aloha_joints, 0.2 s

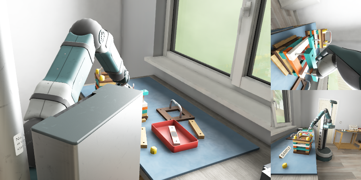R joints 77 49 82 -5 -54, 205 -727 169, -38 -53 -76, 80 -60 3, 13, tips 15 27 124, 16 65 126, 6 45 63. Torso joints 663. Base. Camera -381 402 714, 41 -83 -38, -89 -46 3
[1.349, 0.857, 1.436, -0.091, -0.937, 0.13, 0.015, 0.027, 0.124, 0.016, 0.065, 0.126, 0.006, 0.045, 0.063, 0.663, 0.000, 0.000, 0.000]

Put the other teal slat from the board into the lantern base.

[1.348, 0.857, 1.439, -0.095, -0.937, 0.00, 0.016, 0.043, 0.120, 0.017, 0.049, 0.121, 0.006, 0.046, 0.063, 0.663, 0.000, 0.000, 0.000]
